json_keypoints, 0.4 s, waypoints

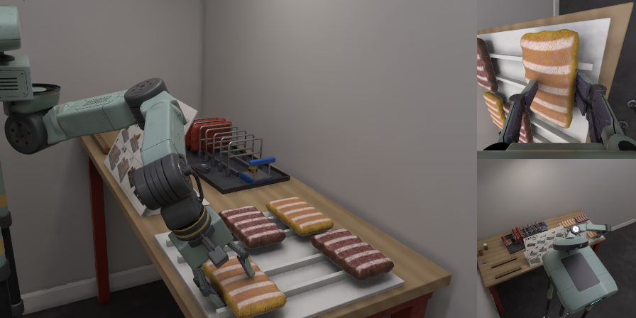R 507 -600 40, 50 2 -87, -86 -4 -50, 63. Base. Camera 218 -1184 505, 42 84 -34, 90 -43 5
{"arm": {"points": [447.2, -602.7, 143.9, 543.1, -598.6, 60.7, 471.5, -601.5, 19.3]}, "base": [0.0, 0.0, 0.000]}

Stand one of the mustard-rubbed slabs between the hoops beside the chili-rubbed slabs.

{"arm": {"points": [447.4, -603.1, 143.5, 536.0, -598.6, 56.1, 478.1, -601.6, 22.8]}, "base": [0.0, -0.1, 0.000]}
